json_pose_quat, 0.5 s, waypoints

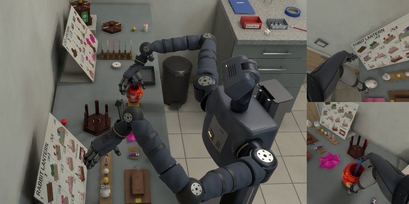R 307 -524 135, -3 40 -92, 100 4 -1, 96, tips 15 -12 123, 24 105 125, 6 106 125, -10 40 66, -21 39 59. L 610 19 342, 0 0 -100, -100 0 0, 96, tips 15 12 123, 21 -106 124, 4 -106 125, -13 -107 122, -28 -104 102. Base. Camera 804 872 1429, -30 -67 -68, -93 35 6
{"right": {"position": [0.307, -0.524, 0.135], "rotation": [0.153, -0.678, -0.706, -0.138], "gripper": 0.096, "thumb": [0.015, -0.012, 0.123], "index": [0.024, 0.105, 0.125], "middle": [0.006, 0.106, 0.125], "ring": [-0.010, 0.040, 0.066], "little": [-0.021, 0.039, 0.059]}, "left": {"position": [0.610, 0.019, 0.342], "rotation": [0.000, -0.707, 0.707, 0.001], "gripper": 0.096, "thumb": [0.015, 0.012, 0.123], "index": [0.021, -0.106, 0.124], "middle": [0.004, -0.106, 0.125], "ring": [-0.013, -0.107, 0.122], "little": [-0.028, -0.104, 0.102]}, "base": [0.000, 0.000, 0.000]}

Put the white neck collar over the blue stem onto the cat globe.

{"right": {"position": [0.303, -0.589, 0.170], "rotation": [0.120, -0.737, -0.653, -0.124], "index": [0.024, 0.105, 0.124], "little": [-0.021, 0.039, 0.058]}, "left": {"position": [0.610, 0.020, 0.342]}}
